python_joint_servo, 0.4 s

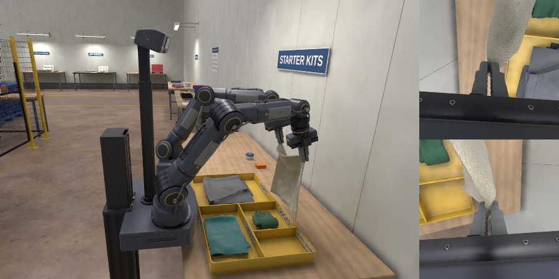R joints -11 33 7 61 -25 74 -72, 609 -156 1206, 30 5 -95, 95 -1 30, 5. L joints -35 40 -25 58 -5 72 -76, 610 83 1205, 30 -5 -95, -95 1 -30, 4. Torso joints 582. Base. Camera 57 -1077 1594, 16 94 -30, 99 -16 2
right.servo_j([-0.198, 0.583, 0.123, 1.067, -0.444, 1.295, -1.253])
right.gripper.move(0.005)
left.servo_j([-0.607, 0.697, -0.436, 1.009, -0.088, 1.265, -1.326])
left.gripper.move(0.004)
torso.move(0.582)
base.move(0.000, 0.000, 0.000)

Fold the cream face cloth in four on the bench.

right.servo_j([-0.257, 0.567, 0.123, 1.058, -0.467, 1.332, -1.208])
right.gripper.move(0.006)
left.servo_j([-0.613, 0.640, -0.447, 1.027, -0.113, 1.289, -1.340])
left.gripper.move(0.006)
